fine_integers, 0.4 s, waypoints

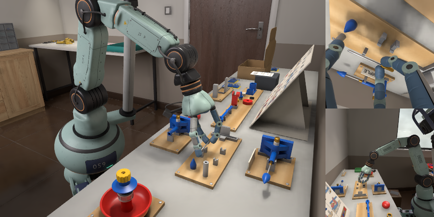R 524 189 844, 35 15 -93, -42 91 -1, 48, tips 0 -76 147, 10 5 146, -8 5 146. Base. Camera 963 -249 1202, -78 50 -39, 55 84 -2
52366,18933,84422,-5924,26954,1047,4818,0,-7558,14692,982,476,14630,-845,490,14607,0,0,0

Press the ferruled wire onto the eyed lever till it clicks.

45276,12675,84887,-5998,26977,782,3348,0,-7521,14750,238,373,14293,58,392,14183,3,1,1
